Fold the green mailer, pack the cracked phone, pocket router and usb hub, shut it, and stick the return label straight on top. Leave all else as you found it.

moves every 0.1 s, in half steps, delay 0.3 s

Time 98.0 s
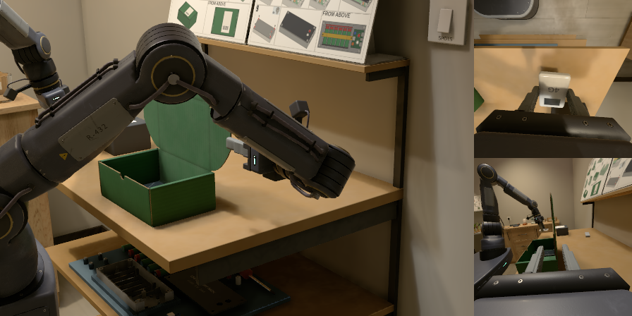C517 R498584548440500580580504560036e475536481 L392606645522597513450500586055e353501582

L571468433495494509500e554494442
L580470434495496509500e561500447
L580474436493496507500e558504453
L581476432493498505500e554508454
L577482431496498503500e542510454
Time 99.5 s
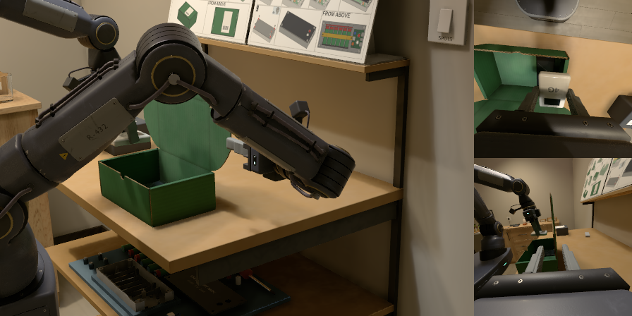C517 R498584548440500580580504560036e474535481 L441594591517598512442500581055e372505543

L566516426501500496500
L558524441
L545528461
L525520480500500498500
hold
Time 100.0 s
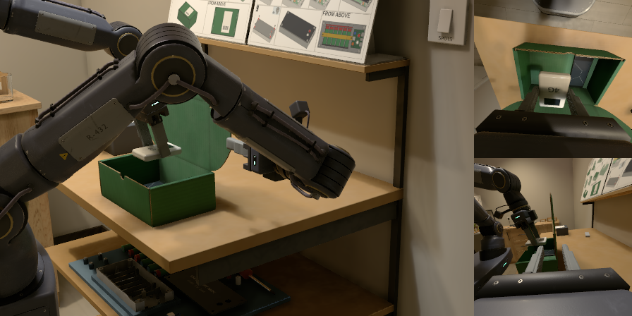C517 R498584548440500580580504560036e474535481 L459596569520597515442499581055e379513529

hold
hold
hold
hold
hold
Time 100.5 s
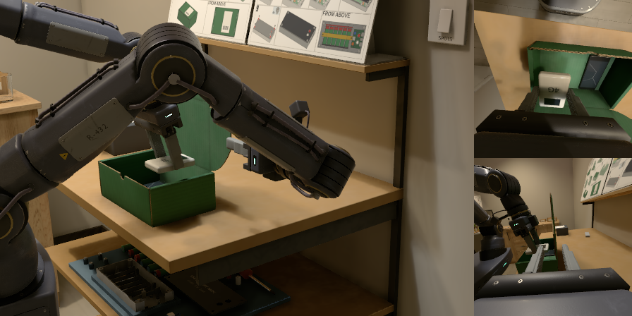C517 R498584548440500580580504560036e474535481 L464600565521597515441500581055e384517527

L497496505
hold
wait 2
L496536503
L494572503500502498500
L494590503
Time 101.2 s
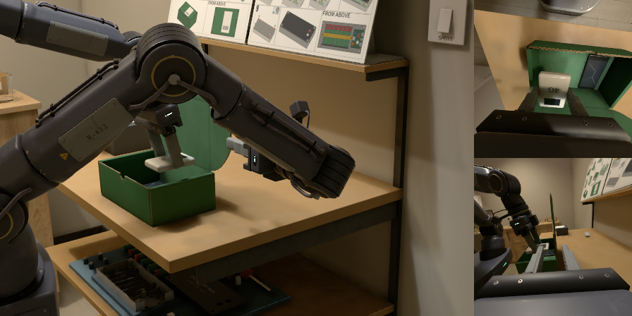C517 R498584548440500580580504560036e474535481 L464599566521597515441500581055e384517527

L496584501e535528493
L498562498
L499536496
L500516498
L498510500500500500510
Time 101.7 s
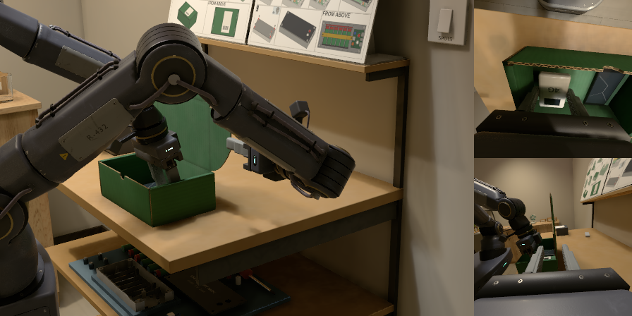C517 R498584548440500580580504560036e474535481 L464618566521597515442500582055e390521526

L498506500500500500504
hold
hold
hold
hold
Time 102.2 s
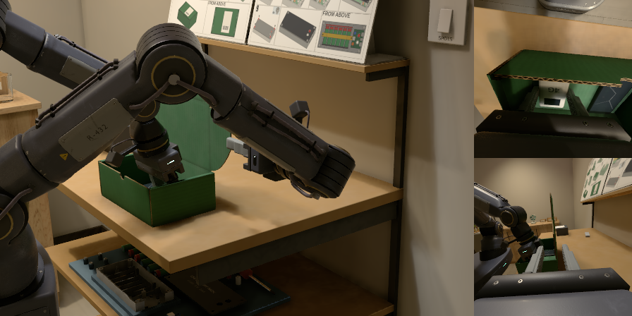C517 R498584548440500580580504560036e474535481 L464622566521597515442500582055e393523526

L498494500
L498470500
L498442500
L496416501
L493400505
L484402516e461472512
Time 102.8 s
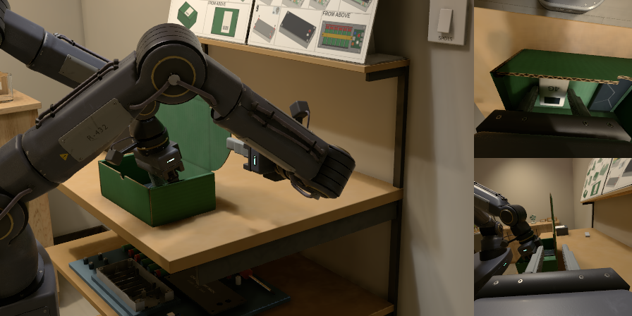C517 R498584548440500580580504560036e474535481 L464620566521597515442500582059e392522526

L471414534498500502495e464472519
L452446557499500504500e468468533
L436480576497500505491e474466542
L427498585497500505500
L425500585497500505488
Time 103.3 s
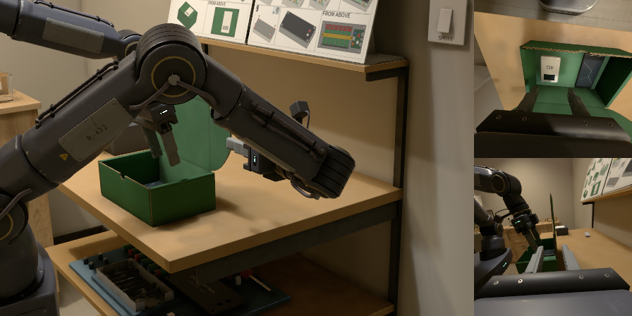C517 R498584548440500580580504560036e474536481 L461596569521597515442500582059e381515529

L425500585499500504500
L427500583499500504496
L427502583499500504500e485484549
L425502585497498507497
L429500583
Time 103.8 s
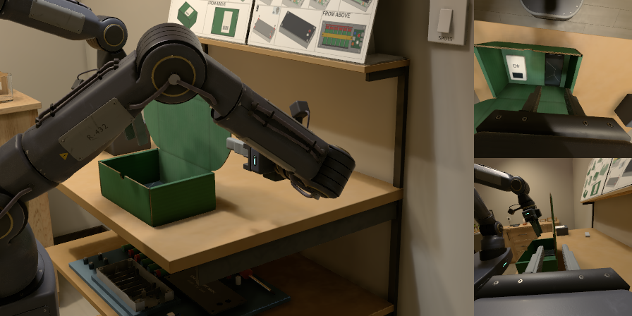C517 R498584548440500580580504560036e475535481 L443594591517598512442501582046e374506543

L429500587499500504497
L444506591
L467514596502500498500
L506524596507500489500e537510559
L537532594512500484500
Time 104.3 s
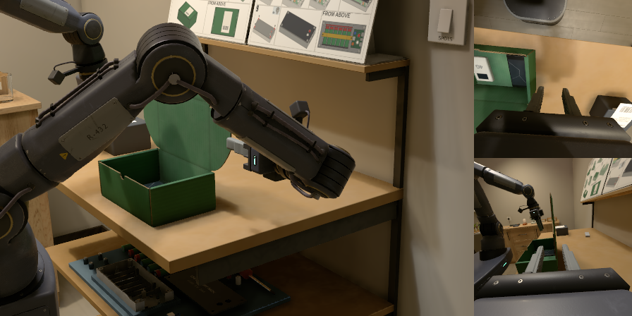C517 R498584548440500580580504560036e475535481 L424595613514599509442500582036e368501557

L559534589514500484500
L568528583514500482500
L577522576514502482500
L586516569512502484500
L592512564510500484500e562544540
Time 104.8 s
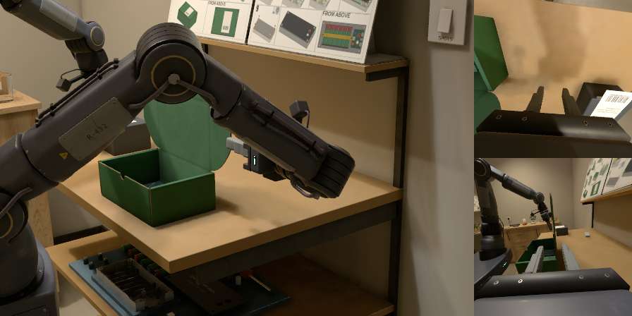C517 R498584548440500580580504560036e475535481 L428602638522596515442500582036e377505574

L596512563510500482500
L594512562512500484500
L592512562512500484500
L590514564510502484500
L587516571506502487500
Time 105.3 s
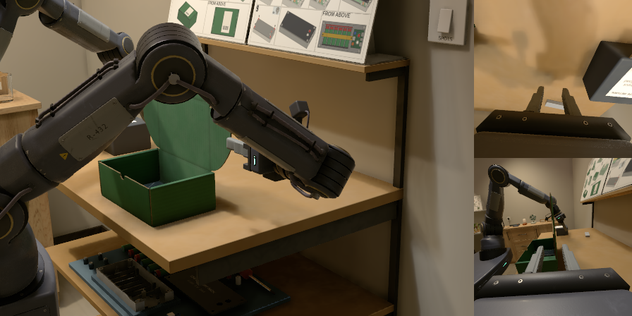C517 R498584548440500580580504560036e474535481 L453607659536590525443500582036e395517589

L578520578505500491500e552584555
L566522580e548594556
L550518566e534584552
L535512548e520568542
L519506524
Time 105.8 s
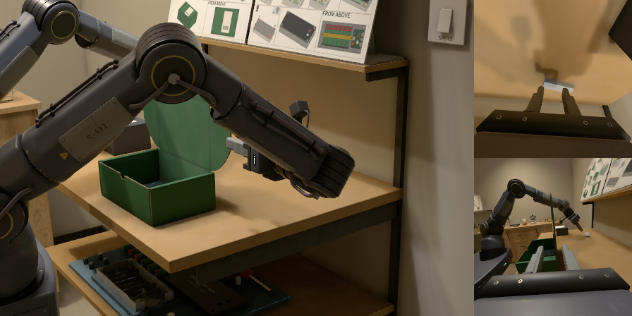C517 R498584548440500580580504560036e474535481 L473611677544585530443500582036e405532600

hold
hold
hold
hold
hold
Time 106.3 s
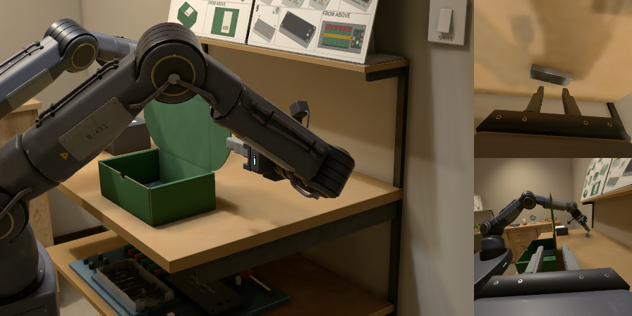C517 R498584548440500580580504560036e474535481 L480614688544584531443500582036e410545608

L500500498
L499500496
hold
hold
hold
L498512500
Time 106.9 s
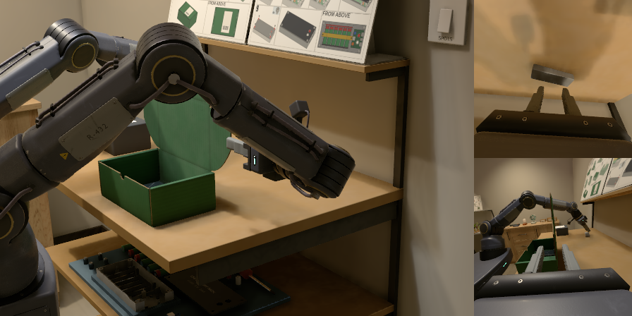C517 R498584548440500580580504560036e474535481 L481615687545584531443500582036e410545608

L498524500
L496526501
L498518498500502498500
L497508496500508500500
L495504497500514500500
L493504497500520500500
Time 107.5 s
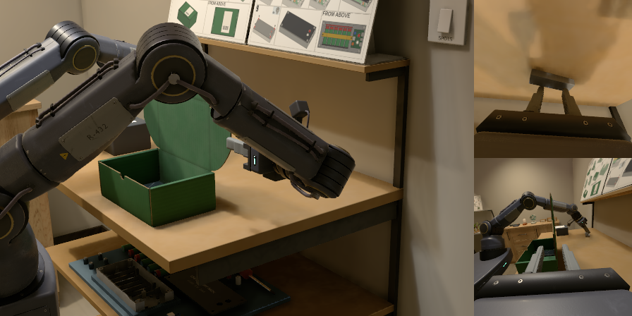C517 R498584548440500580580504560036e474535481 L481619688545584531443500582036e410547608

L491504495500524500500
L493504493500526500500
L493504493498526500500
L491504493498528502500
L491504493500528502500
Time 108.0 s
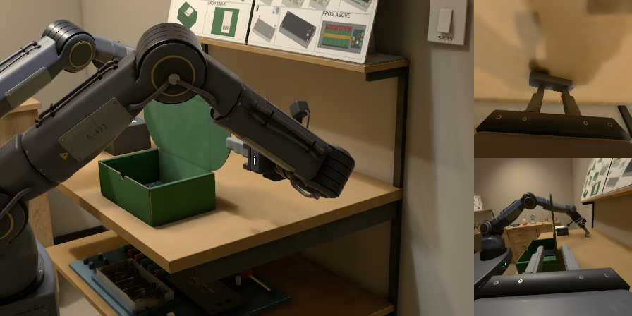C517 R498584548440500580580504560036e474535481 L480619687550583524457500591036e406546613

L491504491500528500500
L491504491500528500500
L491504493500526500500
L491504493500528502500
L491504493498528502500
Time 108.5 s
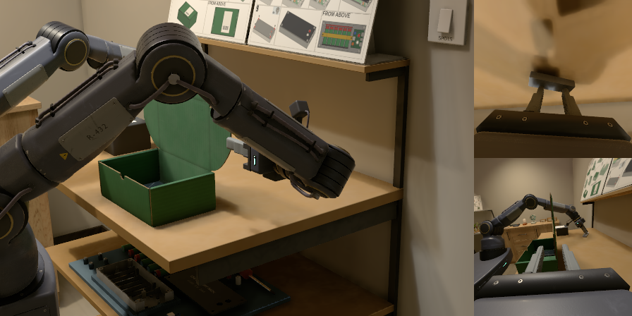C517 R498584548440500580580504560036e474535481 L479619685554584512478500598036e403547618

L489504493498526500500
L491504493500522500500
L493502493500516502500
L495496495
L496486499
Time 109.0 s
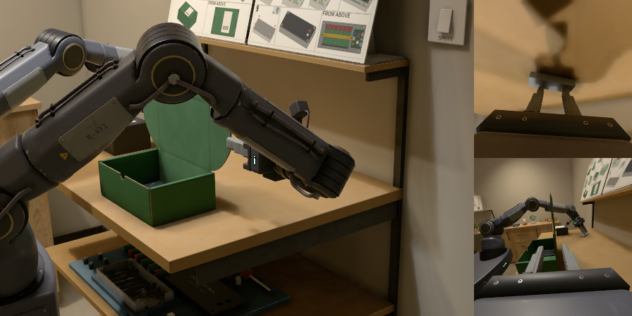C517 R498584548440500580580504560036e474535481 L477619684555583498504500600036e399552624

L498464498500490500500
L500448498500478500503
L499460496498472502500e510464468
L498482498496466503505e516474467
L498496498496464503500
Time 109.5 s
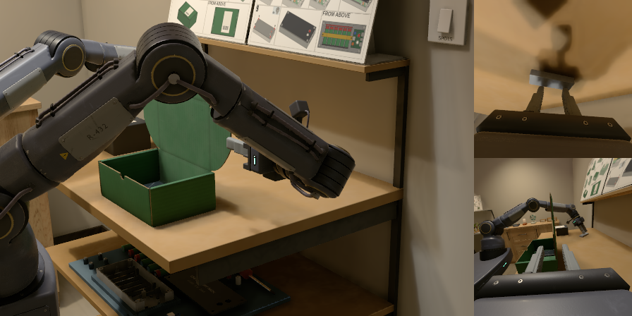C517 R498584548440500580580504560036e474535481 L476616683554584496507500600036e399550623

L498498498498464502500
L498496498499464504500
L498496498499464504503
L498498498498464502500
L496500499498466502500
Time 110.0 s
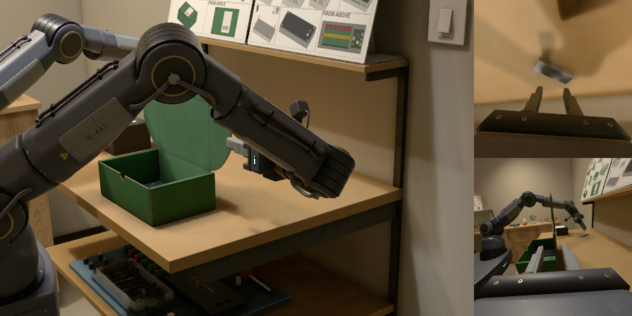C517 R498584548440500580580504560036e474535481 L477611683551585510477502597041e402542615

L496498499498466502500
L495498497499464504504
L495498497499464504500
L497498496498466502500
L496498499496466503500
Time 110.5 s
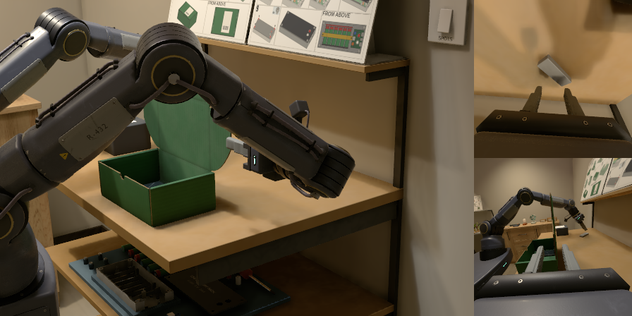C517 R498584548440500580580504560036e474535481 L476611683543587525446503584044e406539607

L495498497496464503503
L495500497498464502500
L495498495498464502500
L493498497499464504500
L495498497499464504504
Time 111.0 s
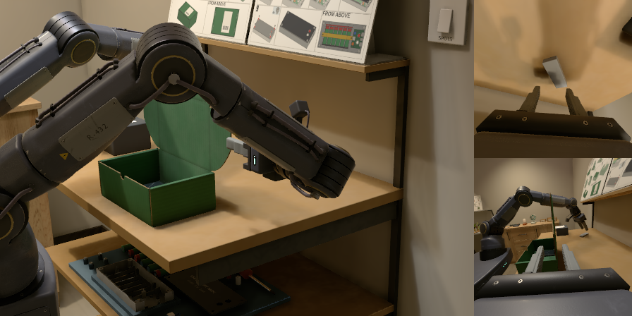C517 R498584548440500580580504560036e474535481 L476611682531589535422503562051e413541599

L495500497498464502500
L493498495498466502500
L493498495498472502500
L495498497498480502500
L496500499498490500500
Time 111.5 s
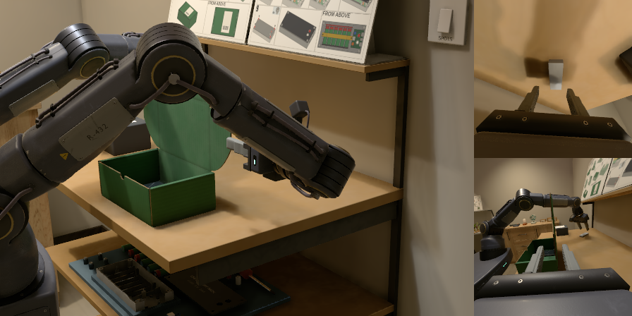C517 R498584548440500580580504560036e474535481 L475611681514590541405501530055e419549595

hold
hold
L498498500500500500500
hold
hold
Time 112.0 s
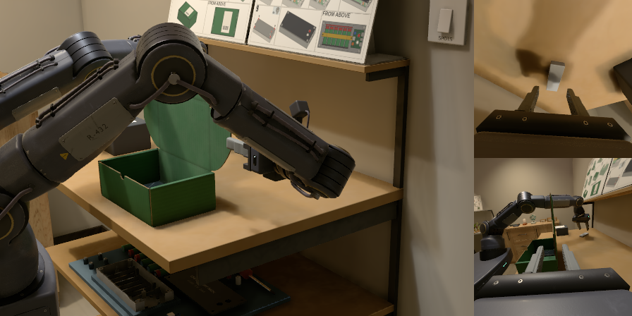C517 R498584548440500580580504560036e474535481 L474611680508591542402500517055e420551596

hold
hold
L499518504
L499538510
L500548514e510540515
L500546514
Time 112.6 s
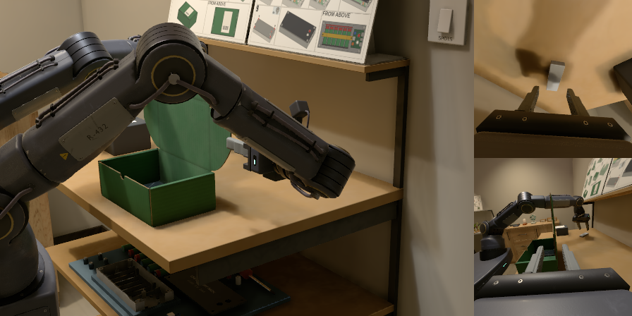C517 R498584548440500580580504560036e474535481 L474611681507591542402500517055e420551596

L499534508
L498522502
L498512500
hold
hold
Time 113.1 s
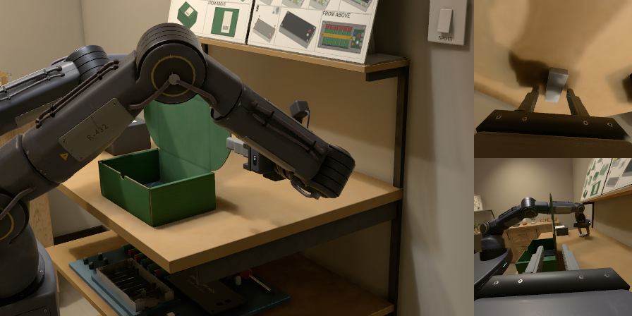C517 R498584548440500580580504560036e474535481 L475622684507591542402500517055e421558599

L498496498500500500460
L498496498500500500460
L498498500500500500460
L498498500500500500460
L496500499500500500468
hold
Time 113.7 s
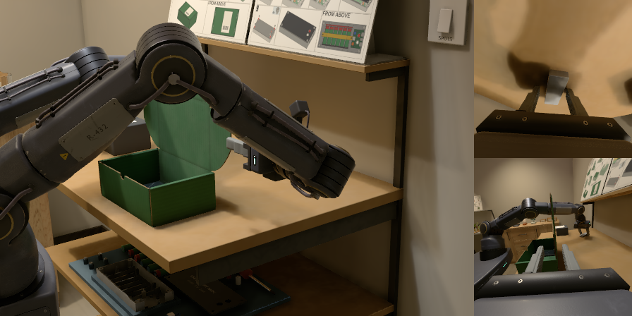C517 R498584548440500580580504560036e474535481 L475623684507591542402500517046e421559599

hold
L498500500
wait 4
L497472494
L492446487
L475434467500504498500
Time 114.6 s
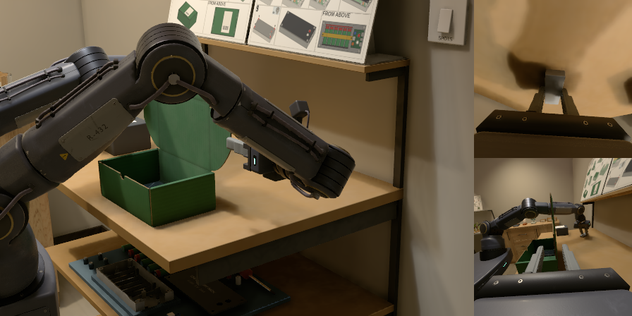C517 R498584548440500580580504560036e474535481 L475623684507591542402500517031e421559599

L452442448500510500500
L430460435500516502500
L416478433498518502500e464408428
L410486434495522505500e454414444
L408484436493526507500e442418460
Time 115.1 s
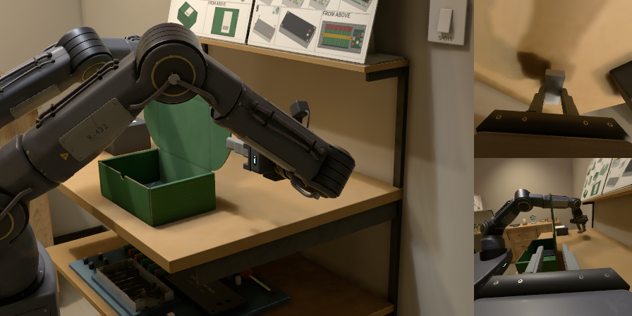C517 R498584548440500580580504560036e474535481 L470611677509591541402501521031e419545590

L410486438493526507500
L408486436493526507500
L408484434493528507500
L412480432491528507500
L421476424489528510500
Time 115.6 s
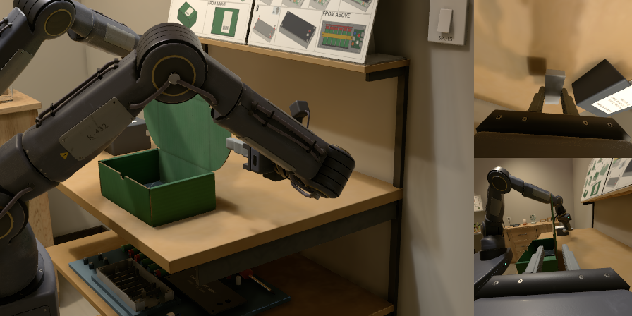C517 R498584548440500580580504560036e474535481 L447607660514592536409498541031e405521575

L432472419488528512500e423462467
L442468407486528514500e426468462
L456466401486526514500e430474461
L478468400489522508500e440480458
L504472398494518503500e449488453
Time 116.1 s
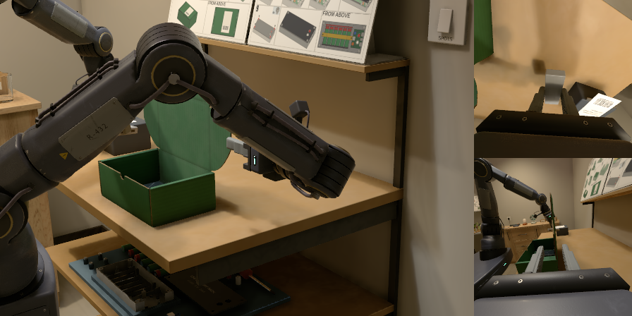C517 R498584548440500580580504560036e474535481 L426601640516596524423497564031e381506569

L533480402501512496500e468498448
L554488410507508489500e488504443
L565494414508506485500e498508442
L569494414510506482500
L569494414510504482500
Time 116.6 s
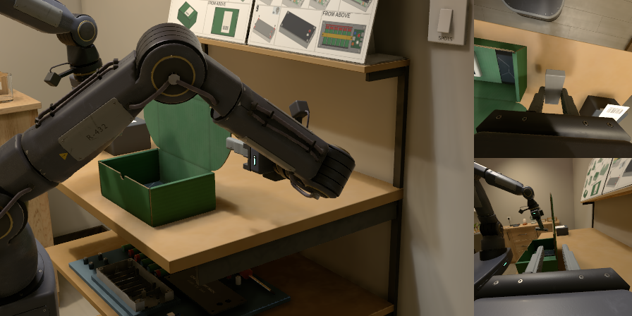C517 R498584548440500580580504560036e475536481 L424595614515598515437498577031e365501556

L565496416510504484500
L569506418508504487500
L568516426507504489500
L557524445
L540526468501502496500
